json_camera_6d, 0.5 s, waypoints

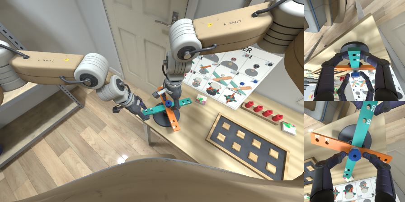R 78 11 547, 0 54 84, -51 -73 46, 42, tips 0 -29 146, 0 29 147. L -28 52 553, 41 38 83, -30 -80 51, 24, tips 0 20 145, 0 -20 146. Base. Camera 587, 0 -54 -84
{"right": {"position": [0.078, 0.011, 0.547], "rotation": [-0.860, 0.432, -0.272, -0.510, -0.725, 0.463], "gripper": 0.042, "thumb": [0.000, -0.029, 0.146], "index": [0.000, 0.029, 0.147]}, "left": {"position": [-0.028, 0.052, 0.553], "rotation": [-0.864, 0.456, 0.216, -0.296, -0.805, 0.515], "gripper": 0.024, "thumb": [0.000, 0.020, 0.145], "index": [0.000, -0.020, 0.146]}, "base": [0.000, 0.000, 0.000]}

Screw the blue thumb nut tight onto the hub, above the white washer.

{"right": {"position": [0.078, 0.009, 0.548], "rotation": [-0.201, 0.827, -0.525, -0.980, -0.168, 0.110], "gripper": 0.042, "thumb": [0.000, -0.029, 0.146], "index": [0.000, 0.029, 0.146]}, "left": {"position": [-0.028, 0.052, 0.553], "rotation": [-0.870, 0.445, 0.214, -0.288, -0.809, 0.512], "gripper": 0.009, "thumb": [0.000, 0.001, 0.138], "index": [0.000, 0.007, 0.134]}, "base": [0.000, 0.000, 0.001]}
